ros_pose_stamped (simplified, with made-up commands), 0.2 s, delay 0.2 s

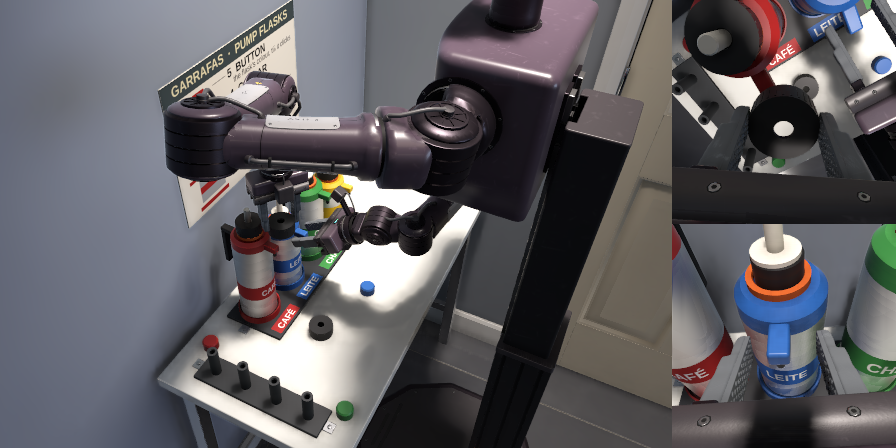R 419 16 178, 87 2 -48, 3 -100 1, 50. L 406 123 312, 0 0 -100, -59 -81 0, 53. Base. Camera -117 863 1111, 35 -65 -67, -88 -47 0
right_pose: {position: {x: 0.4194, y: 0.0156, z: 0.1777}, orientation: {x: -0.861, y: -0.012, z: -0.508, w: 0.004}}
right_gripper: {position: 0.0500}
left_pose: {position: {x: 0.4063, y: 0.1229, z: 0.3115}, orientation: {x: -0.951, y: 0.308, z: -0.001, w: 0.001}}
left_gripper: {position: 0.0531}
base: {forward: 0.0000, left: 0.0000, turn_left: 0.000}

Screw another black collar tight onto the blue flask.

right_pose: {position: {x: 0.4194, y: 0.0151, z: 0.1775}, orientation: {x: -0.862, y: -0.013, z: -0.508, w: 0.004}}
left_pose: {position: {x: 0.4562, y: 0.0464, z: 0.3079}, orientation: {x: -0.984, y: 0.177, z: -0.001, w: -0.001}}
left_gripper: {position: 0.0433}
base: {forward: -0.0001, left: 0.0001, turn_left: 0.000}
